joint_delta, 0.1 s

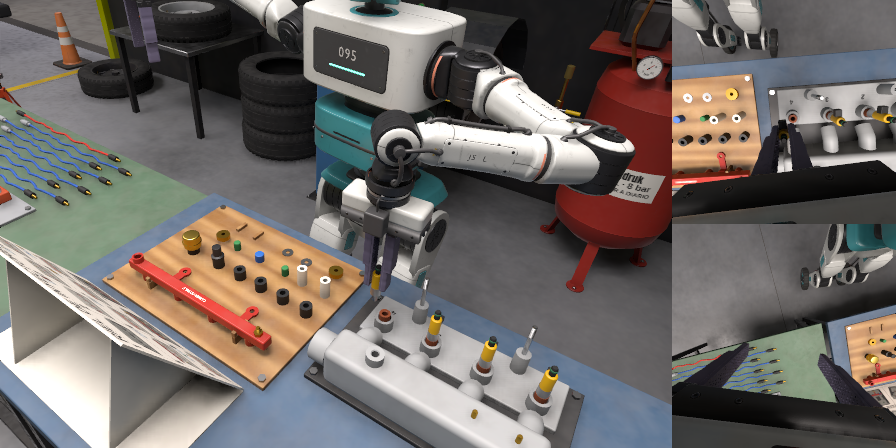R joints 163 75 -134 98 -70 115 -145, 349 -460 308, 0 1 -100, 26 97 1, 128. L joints 84 66 -77 112 91 -97 58, 416 317 116, 0 -1 -100, -21 98 -1, 17. Torso joints 391. Base. Camera 897 636 651, -61 -53 -60, -67 74 4

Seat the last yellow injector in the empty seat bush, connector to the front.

R499500500500499500499500 L488528499503492507435483
